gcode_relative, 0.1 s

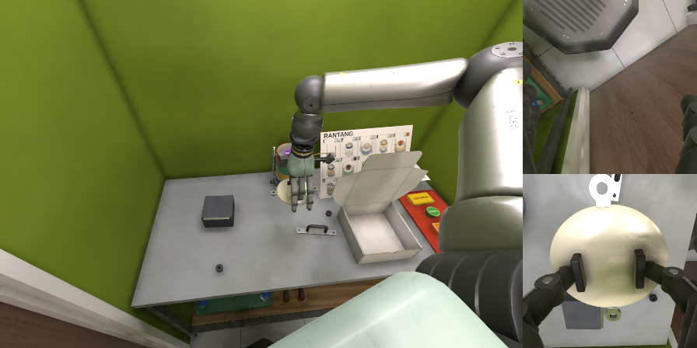R 482 -312 1088, 0 0 -100, -96 28 0, 59, tips 0 -40 145, 23 78 145, 0 36 147, -23 78 145. L 161 197 815, -21 -1 -98, -56 82 12, 126, tips 0 76 145, 23 -74 147, 0 -74 147, -23 -74 147. Base. Head -24 46. Camera 121 -31 1603, 64 -29 -72, -41 -91 0

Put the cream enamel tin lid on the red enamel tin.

T1 G91 G1 X2.0 Y-1.7 Z-1.4 A0.1 B0.1 C0.0 S43.6
T2 G91 G1 X1.5 Y-1.3 Z0.0 A0.1 B0.1 C0.0 S126.1
M100 (base) 8.4 -8.1 1.9
